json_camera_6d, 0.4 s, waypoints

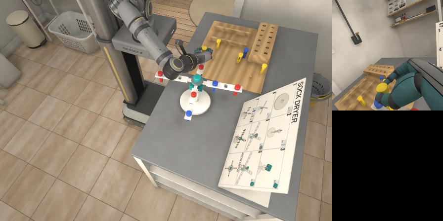R 161 -259 856, 16 -58 80, 99 11 -12, 10, tips 13 24 104, 13 55 105, 6 37 56. Base. Camera 1717, -7 -49 -87
{"arm": {"position": [0.161, -0.259, 0.856], "rotation": [0.017, -0.804, -0.595, 0.987, 0.108, -0.119], "gripper": 0.010, "thumb": [0.013, 0.024, 0.104], "index": [0.013, 0.055, 0.105], "middle": [0.006, 0.037, 0.056]}, "base": [0.000, 0.000, 0.000]}

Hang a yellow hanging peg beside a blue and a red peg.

{"arm": {"position": [0.163, -0.251, 0.866], "rotation": [0.014, -0.823, -0.568, 0.983, 0.115, -0.142], "gripper": 0.000, "thumb": [0.014, 0.028, 0.103], "index": [0.013, 0.051, 0.104], "middle": [0.006, 0.037, 0.056]}, "base": [0.000, 0.000, 0.000]}
